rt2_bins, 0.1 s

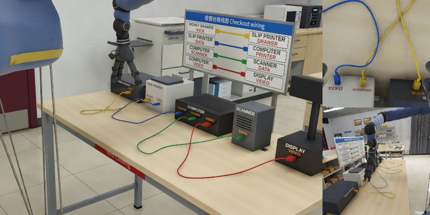R 733 147 943, 14 -2 -99, 14 99 0, 152, tips 0 -92 177, 15 90 178, -15 91 178. Base. Camera -562 -1204 1426, 72 63 -31, 67 -74 4

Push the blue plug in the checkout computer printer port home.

1 128 128 128 128 128 128 0 128 128 128 128 128 128 128 128 128 128 128 128
